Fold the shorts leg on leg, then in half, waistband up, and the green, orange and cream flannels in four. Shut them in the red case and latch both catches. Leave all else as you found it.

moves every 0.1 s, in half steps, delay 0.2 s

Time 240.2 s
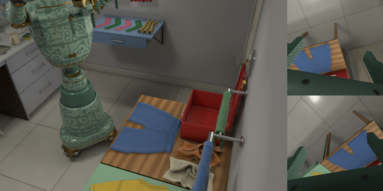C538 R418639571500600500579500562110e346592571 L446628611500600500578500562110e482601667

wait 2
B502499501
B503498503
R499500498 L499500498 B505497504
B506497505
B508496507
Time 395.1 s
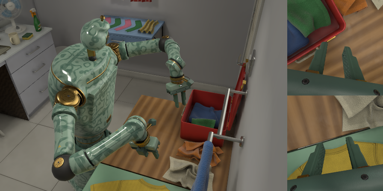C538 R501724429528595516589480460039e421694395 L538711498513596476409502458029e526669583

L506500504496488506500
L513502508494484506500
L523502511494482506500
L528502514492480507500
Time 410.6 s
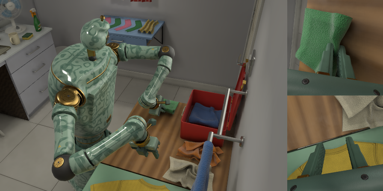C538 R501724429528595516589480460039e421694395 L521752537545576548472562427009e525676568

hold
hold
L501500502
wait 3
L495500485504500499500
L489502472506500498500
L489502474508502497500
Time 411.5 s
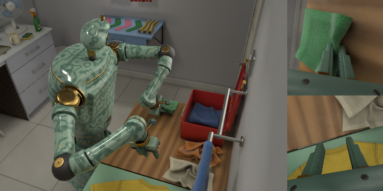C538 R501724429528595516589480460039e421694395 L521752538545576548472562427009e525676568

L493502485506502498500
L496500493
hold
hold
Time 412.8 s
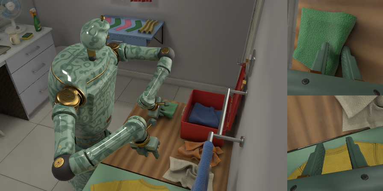C538 R501724429528595516589480460039e421694395 L519751531543580543471557423024e525677566

L492470484489500504500
L494474489489498504503
L499478496486486502500
L501482502484474503500
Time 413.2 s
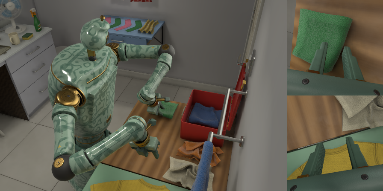C538 R501724429528595516589480460039e421694395 L517745527540585536469549419028e525674569

L502486506484472503500
L503486509484472501503
L504486513484472501500
L506486517484474501500
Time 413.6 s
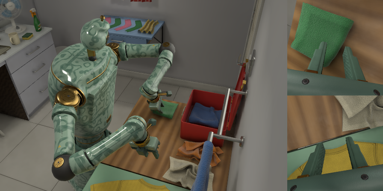C538 R501724429528595516589480460039e421694395 L518741527533589531481538410031e526675575

L506488519486476502500
L506488519486476502500
L507488521486476502500
L508490523486476502504
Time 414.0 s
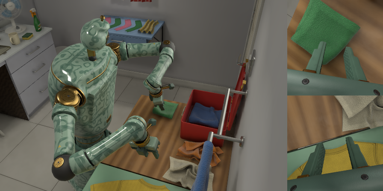C538 R501724429528595516589480460039e421694395 L519738531526593525499526404034e527677585

L508490523487478500500
L508492523487478500504
L508494523486476502500
L508494523486476502500
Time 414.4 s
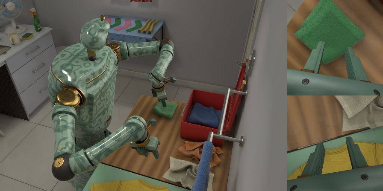C538 R501724429528595516589480460039e421694395 L521736535520596519517516403038e526679595

L508496523486476502500
L507496521486476502500
L508500523487474504500
L508502525490474508503
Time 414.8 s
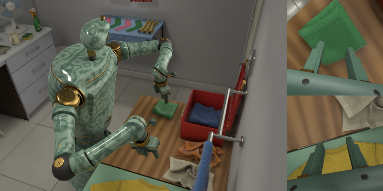C538 R501724429528595516589480460039e421694395 L523735540516598511534505406039e524682606

L509504527490474509500
L511504528489472510500
L510506530489470510500
L510508530489470510500
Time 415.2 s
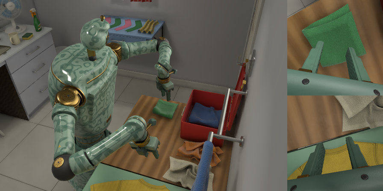C538 R501724429528595516589480460039e421694395 L524735545509599505552500415042e521686615

L510510530488472508500
L511510532489472510503
L511508532489472510500
L510508530489472510500
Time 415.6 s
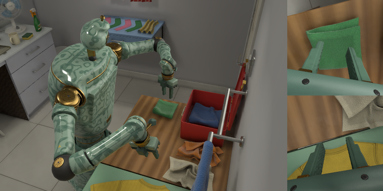C538 R501724429528595516589480460039e421694395 L527737552501600496570497429042e515690625

L509510527490474508500
L509510522490476508500
L507506521490476508500
L506506517492478507500
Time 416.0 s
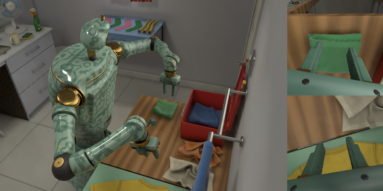C538 R501724429528595516589480460039e421694395 L530740559495599487584497446045e509692634

L504504511494482506500
L503502508494486506500
L499500504497492503500
hold
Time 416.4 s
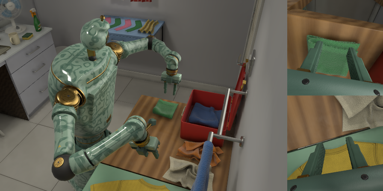C538 R501724429528595516589480460039e421694395 L531741562492598480592499461045e504693639

hold
hold
hold
hold
hold
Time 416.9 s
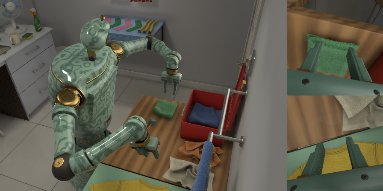C538 R501724429528595516589480460039e421694395 L531741563492597478593500464045e503693640

hold
L489508480498500501504
L482518458498500501506
L473530437
L467538427500500500503e534530451
L472536435
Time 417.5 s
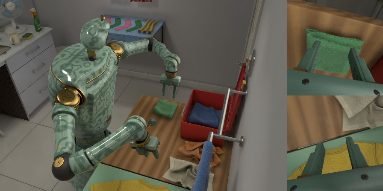C538 R501724429528595516589480460039e421694395 L529744556491597477593500464051e505695637

L480530452
L488526477
L496520493
L498514501
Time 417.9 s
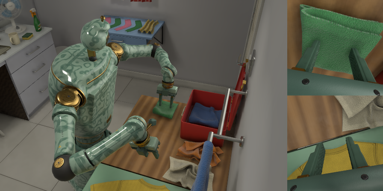C538 R501724429528595516589480460039e422694395 L523752544491597478593500464054e511702627

L498510501
hold
hold
L498506501500500500496
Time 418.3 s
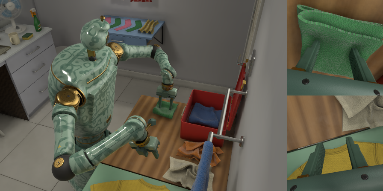C538 R501724429528595516589480460039e422694395 L523754543492597477593500464054e511703627

hold
L498506501500500500497
hold
L498506501501500502497
hold
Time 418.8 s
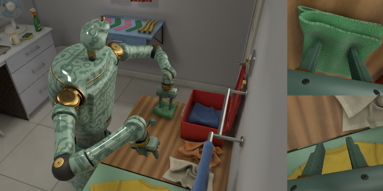C538 R501724429528595516589480460039e422694395 L523754543492597477593499464048e511704627

L499506503500500500494
hold
L498506501500500500495
hold
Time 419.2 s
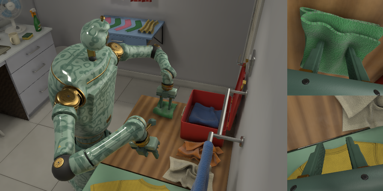C538 R501724429528595516589480460039e422694395 L523754543492597477593499464041e511704627

L501506502501500502494
hold
L499506503500500500495
hold
